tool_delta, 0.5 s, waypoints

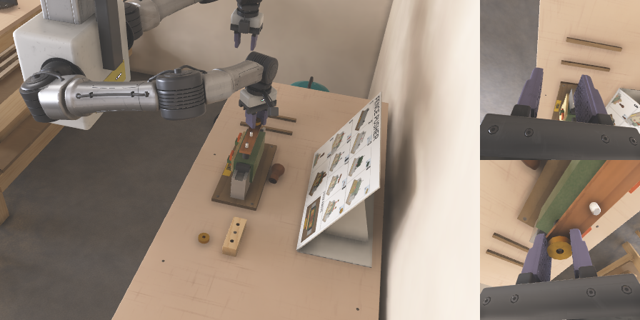R 97 831 1205, 0 100 0, -85 0 -53, 27. L 62 741 1512, 0 100 0, 97 0 -25, 42. Base. Camera 989, 4 63 77, 100 -6 0

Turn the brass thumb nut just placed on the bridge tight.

R500500500500500623473 L500500500500500500500 B500500500
